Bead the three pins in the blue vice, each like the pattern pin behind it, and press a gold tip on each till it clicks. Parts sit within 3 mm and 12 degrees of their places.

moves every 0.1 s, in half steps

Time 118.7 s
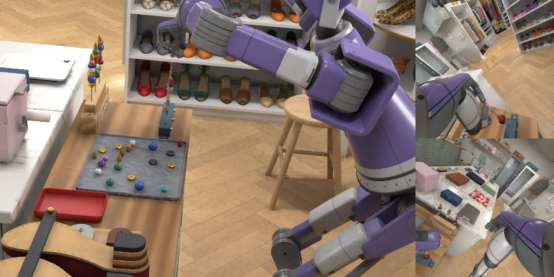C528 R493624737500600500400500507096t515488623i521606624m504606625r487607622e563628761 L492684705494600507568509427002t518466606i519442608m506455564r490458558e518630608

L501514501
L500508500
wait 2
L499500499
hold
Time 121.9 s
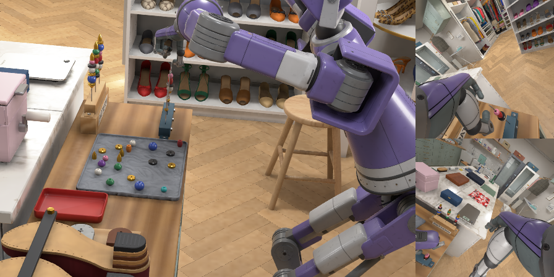C528 R493624737500600500400500507096t515488623i521606624m504606625r487607622e563628761 L491687703494600508567510427017t517476606i517431607m506456574r490460566e517633606

L462484431499500499500
L456500411497502497500e500504424
L456514400497502497500e504508414
L470532400497502497500e507514417
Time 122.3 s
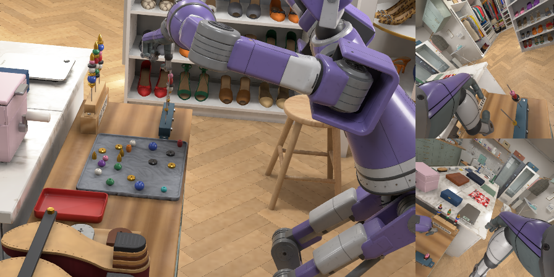C528 R493624736500600500400500507096t515488623i521606624m504606625r487607622e563628761 L483686686495600506567508426017t517476606i517431607m506456574r490460566e517634591

L484550400
L499566408496502499500
L508576412
L513578417497502497500
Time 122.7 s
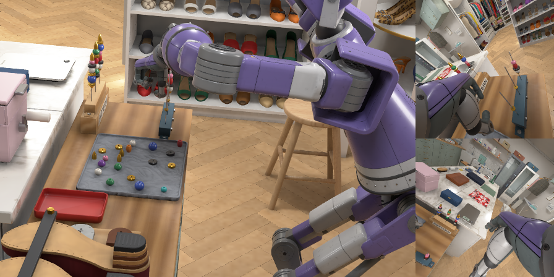C528 R493624737500600500400500507096t515488623i521606624m504606625r487607622e563628761 L481699666496600504566506425017t517476606i517431607m506456574r490460566e520641574

L514576418497502497500e523536435
L513572425e523530446
L511566435497500497500
L507554456
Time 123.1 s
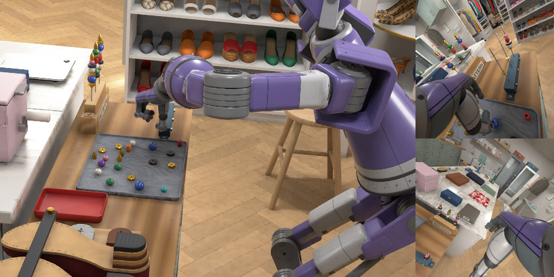C528 R493624736500600500400500507096t515488623i521606624m504606625r487607622e563628761 L484714650498600503566504425017t517476606i517431607m506456574r490460566e525648561

L504544473
L501532487
L499520496
L500510500
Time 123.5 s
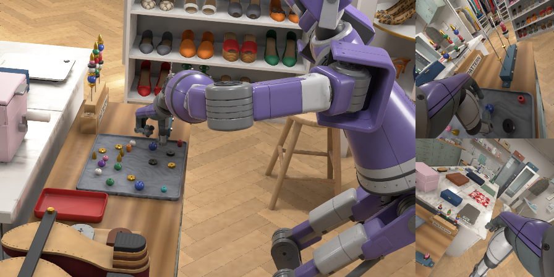C528 R493624737500600500400500507096t515488623i521606624m504606625r487607622e563628761 L485722646498600503566503425017t517476606i517431607m506456574r490460566e526652559

hold
hold
hold
L500508500
L500516500
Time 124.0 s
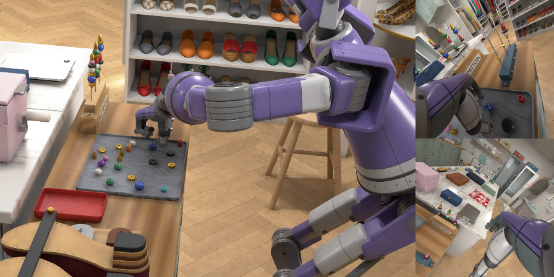C528 R493624737500600500400500507096t515488623i521606624m504606625r487607622e563628761 L485723646498600503566503425017t517476606i517431607m506456574r490460566e526653559

L500518500
L500518500497502500500
L500516500
L500512500
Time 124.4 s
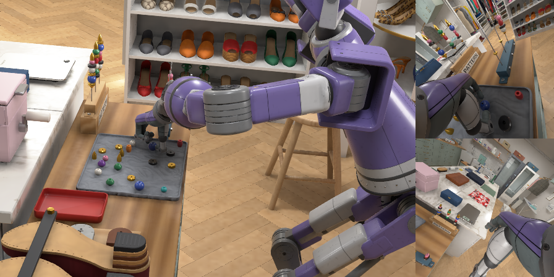C528 R493624737500600500400500507096t515488623i521606624m504606625r487607622e563628761 L485727646498600501565502424017t517476606i517431607m506456574r490460566e525655560

L500506500
hold
hold
Lt500497500i500502500
Lt501495500i501505500
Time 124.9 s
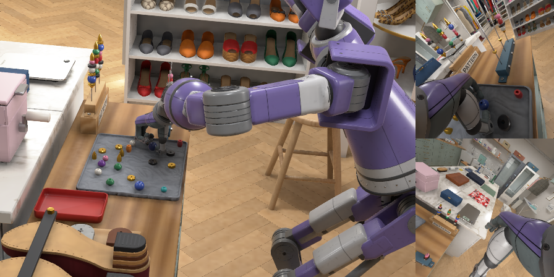C528 R493624737500600500400500507096t515488623i521606624m504606625r487607622e563628761 L485727646498600501565502424015t517474606i517432607m506456574r490460566e525655560

hold
Li500505500
Lt500498500i500505500
Lt500503500i500501500
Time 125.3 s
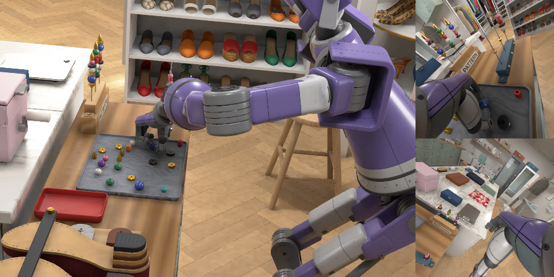C528 R493624737500600500400500507096t515488623i521606624m504606625r487607622e563628761 L485727646498600501565502424010t518471607i518437608m506456574r490460566e525655560

Lt499500499i500501499m500500499r500500499
Lt500498498i501502498m500500497r500500497
L500498500t500496499i501504499
L500488500m500500497r500500497
